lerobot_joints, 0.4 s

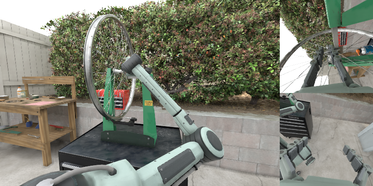R joints 36 88 47 124 -46 101 22, 275 -280 1184, 62 49 -61, 62 -79 -1, 116. L joints 84 5 43 116 140 70 -131, 409 681 1252, 43 90 0, 0 0 -100, 21. Torso joints 270. Camera 114 79 1193, 50 86 -11, 86 -50 0
{"right_j1.pos": 35.6, "right_j2.pos": 87.9, "right_j3.pos": 46.7, "right_j4.pos": 123.8, "right_j5.pos": -46.0, "right_j6.pos": 100.9, "right_j7.pos": 21.9, "right_grip.pos": 100, "left_j1.pos": 83.8, "left_j2.pos": 4.9, "left_j3.pos": 42.9, "left_j4.pos": 115.7, "left_j5.pos": 140.4, "left_j6.pos": 69.9, "left_j7.pos": -131.2, "left_grip.pos": 18, "t1.pos": 270.3}

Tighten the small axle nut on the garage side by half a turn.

{"right_j1.pos": 35.6, "right_j2.pos": 87.9, "right_j3.pos": 46.7, "right_j4.pos": 123.8, "right_j5.pos": -46.0, "right_j6.pos": 100.9, "right_j7.pos": 21.9, "right_grip.pos": 100, "left_j1.pos": 83.7, "left_j2.pos": 8.5, "left_j3.pos": 45.3, "left_j4.pos": 110.2, "left_j5.pos": 143.4, "left_j6.pos": 66.7, "left_j7.pos": -130.1, "left_grip.pos": 18, "t1.pos": 270.4}
